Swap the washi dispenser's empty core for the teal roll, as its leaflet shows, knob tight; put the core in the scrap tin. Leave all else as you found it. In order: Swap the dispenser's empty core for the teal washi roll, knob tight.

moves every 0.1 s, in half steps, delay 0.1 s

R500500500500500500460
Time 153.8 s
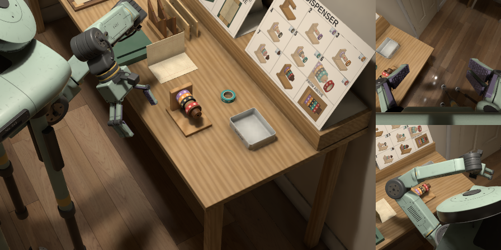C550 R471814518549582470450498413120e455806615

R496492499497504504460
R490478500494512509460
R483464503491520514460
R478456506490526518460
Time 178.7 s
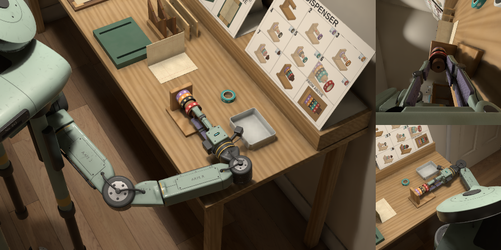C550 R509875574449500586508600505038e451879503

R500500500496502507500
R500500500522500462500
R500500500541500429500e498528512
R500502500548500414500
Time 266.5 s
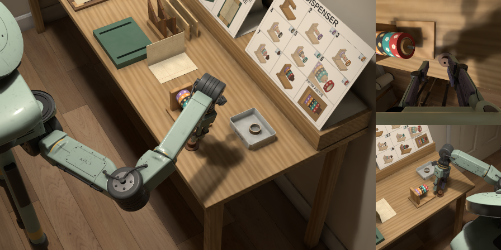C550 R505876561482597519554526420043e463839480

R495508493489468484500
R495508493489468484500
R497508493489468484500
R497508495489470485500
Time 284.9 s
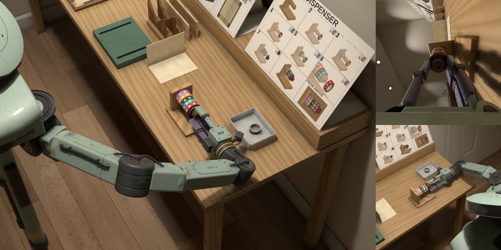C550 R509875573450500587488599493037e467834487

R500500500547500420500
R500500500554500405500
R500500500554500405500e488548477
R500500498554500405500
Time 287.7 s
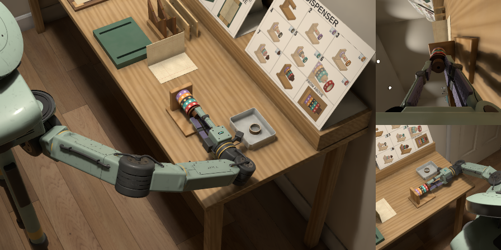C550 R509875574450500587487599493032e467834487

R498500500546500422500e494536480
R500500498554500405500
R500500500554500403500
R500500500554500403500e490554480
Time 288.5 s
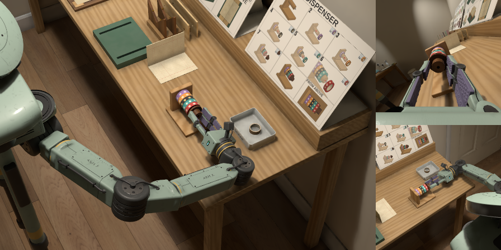C550 R509875574450500586581534547037e463852479

R500502500557500401500
R500502500556500403500e488556500
R500500500551500410481
R500500500529500447500
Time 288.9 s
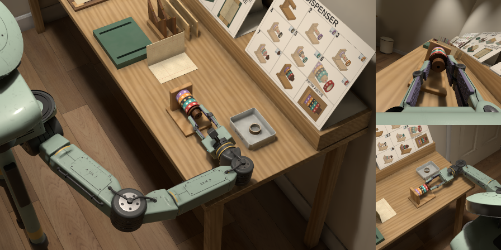C550 R509875574450500586577453544037e461864479

R500500500506500493500
R500500500477500542500e505472497
R500500500455500579500
R500500500444500595500e511438498
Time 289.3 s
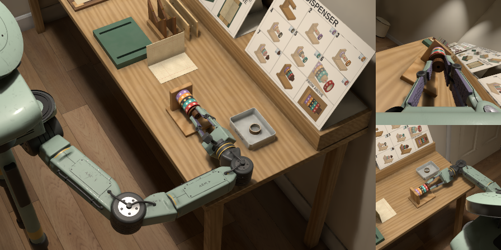C550 R509875574450500586571443541026e460866479

R500500500443500599500
R500500500444500597490e513436507
R500498500444498595500
R500498500444498597500
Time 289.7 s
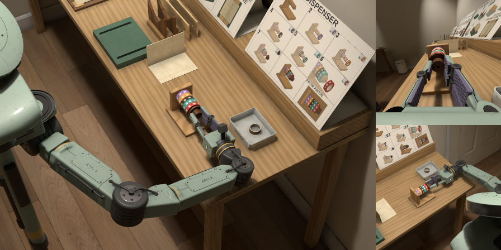C550 R509875574450500587585521549025e462853479

R500498502446498595500e513444519
R500498502444500597500
R500498502443498599500e515446527
R502500502446500597500
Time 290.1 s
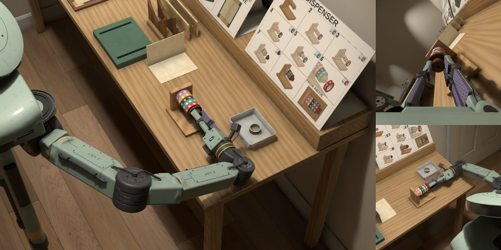C550 R509875574450500587544586525025e465841482

R502500502449500590512e512454529
R502500502468500555500
R500500500494500509500
R498500498525500458500
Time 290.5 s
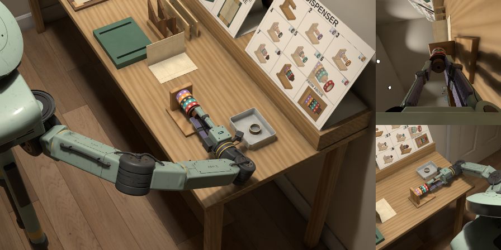C550 R509875574450500587487599493032e467833487

R498500500545500421500e491540476
R500502500554500405500
R500500500554500403500e492546480
R500500498557500401500
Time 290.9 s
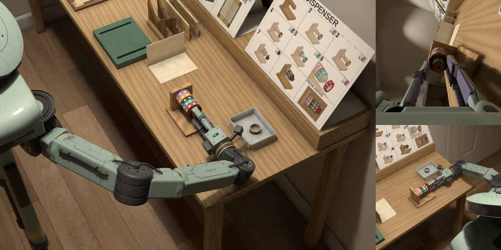C550 R509875574450500586533593519037e465840483

R500500500557500401500e489554482
R500502500556500403500
R500500500556500403500e490556490
R500500498556500403500
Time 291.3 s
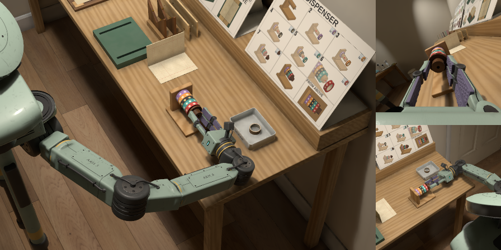C550 R509875574450500586581534547037e463851479

R500500500556500403500e490560498
R500502500557500401500
R500500500551500408481e491554504
R500500500531500447500
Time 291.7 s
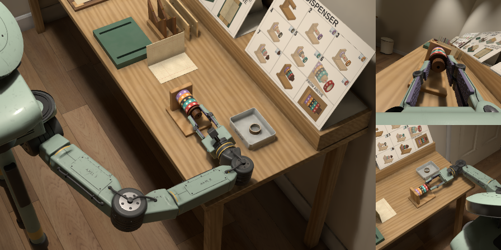C550 R509875574450500586576454545037e461864479

R500500500509500487500
hold
R500500500497500504500
hold
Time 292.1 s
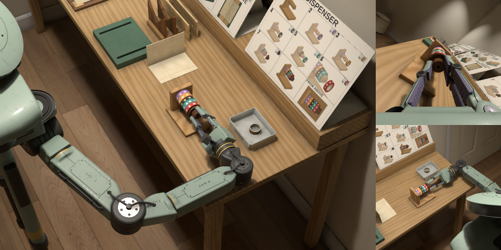C550 R509875574450500586564432537026e460868479

hold
R500500500478500540490e505472497
R500500500453500580500
R500500500444500597500e511440498
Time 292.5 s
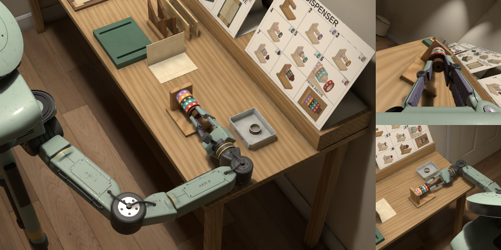C550 R509875574450500586571442541025e460866479

R500500500444500597500e514436503
R500500500444500597500
R500500500444500597500e511440508
R500500500444498597500
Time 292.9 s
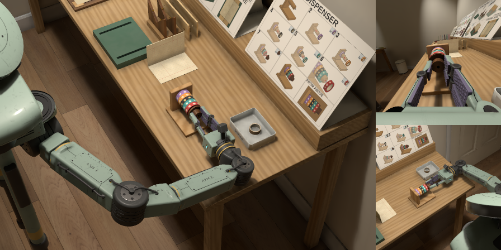C550 R509875574450500587585521549025e462853479

R500500500444498597500e514438521
R500500500444500597500
R500500500443500599500
R502500502443498599500e512452529
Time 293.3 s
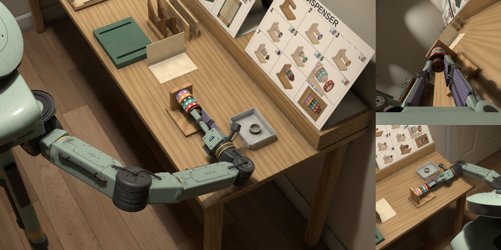C550 R509875574450500587544586526025e465841482

R502500502450500588512
R502500500471500551500
R500500500494500509500
R498500500523500458500e500514492
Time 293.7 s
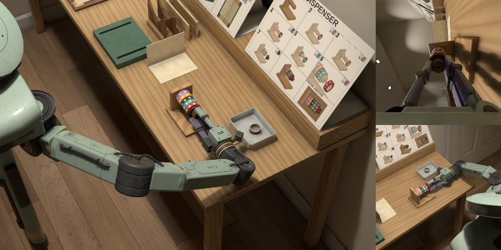C550 R509875574450500587487599493031e467833487

R498500500545500421500
R500500500556500405500e491548476
R500500500556500403500
R500500500554500403500e488550479
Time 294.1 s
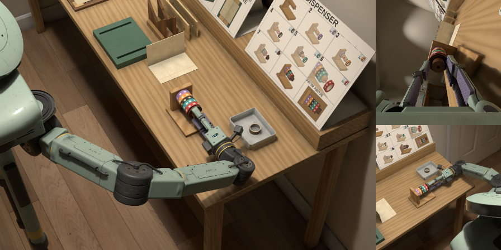C550 R509875574450500587533592520037e465840483

R500502500554500403500
R500500500556500403500e487552485
R500500498556500403500
R500500498556500403500
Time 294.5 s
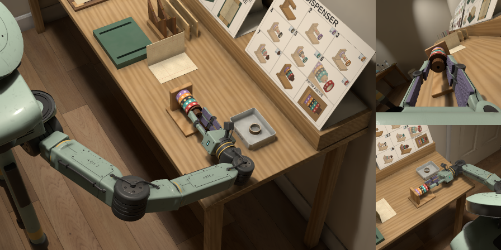C550 R509875574450500587581534547037e463851479

R500502500556500403500e489558496
R500500500556500403500
R500500500551500410481
R500500500529500447500
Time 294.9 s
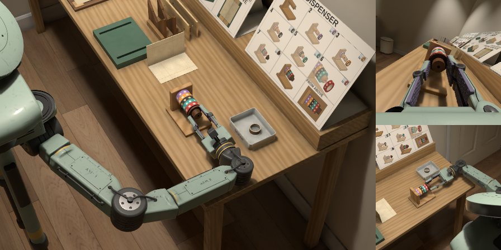C550 R509875574450500586577453544037e461864478

R500500500504500491500e500500500
R500500500477500542500
R500500500455500579500e511452498
R500500500444500597500e511438498
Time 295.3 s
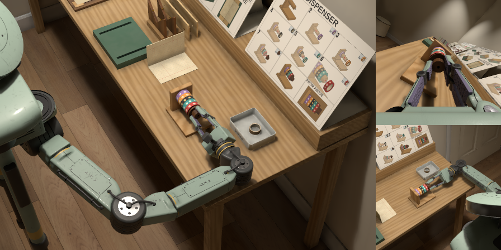C550 R509875574450500586571442541026e460866479

R500500500441500600500e514432503
R500500500444500597490
R500500500444500595500e513438509
R500500500444500597500
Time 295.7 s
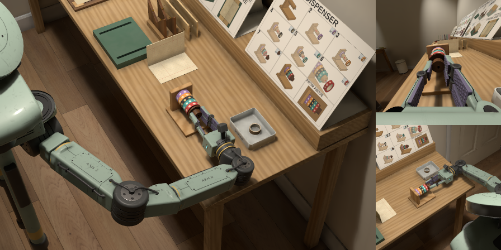C550 R509875574450500587585521549025e463853479

R500500500444500597500e514442519
R500500500444500597500
R500500502444500597500e513446525
R500500502444498597500
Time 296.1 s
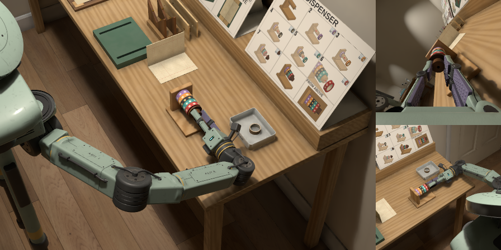C550 R509875574450500587544586525025e465841482

R502500500447500591512
R502500500471500553500
R500500500496500507500
R498500502525498458500
